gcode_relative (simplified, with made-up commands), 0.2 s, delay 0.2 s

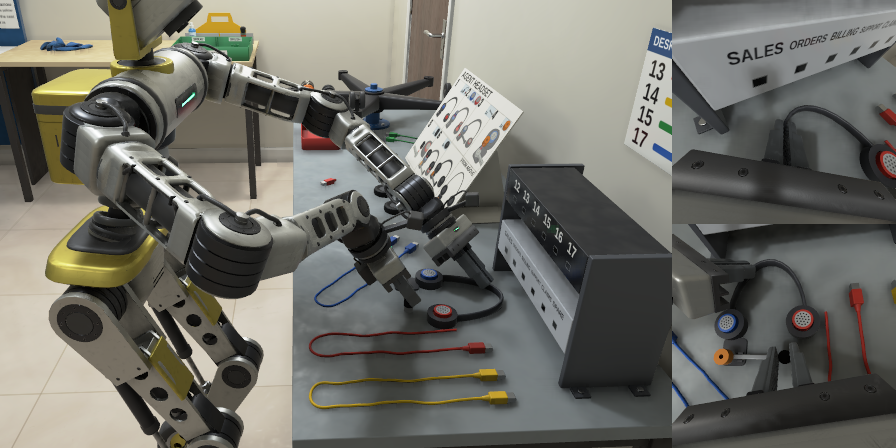R 513 -117 38, 55 17 -82, 31 -95 1, 17. L 657 -27 19, 66 -40 -64, -54 -84 -2, 5. Base. Camera 434 -986 616, -5 89 -46, 100 7 1

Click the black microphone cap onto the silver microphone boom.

T1 G91 G1 X-0.5 Y-0.1 Z-7.9 A0.0 B0.0 C0.0 S0.0
T2 G91 G1 X0.0 Y0.0 Z0.0 A0.0 B0.0 C0.0 S0.0
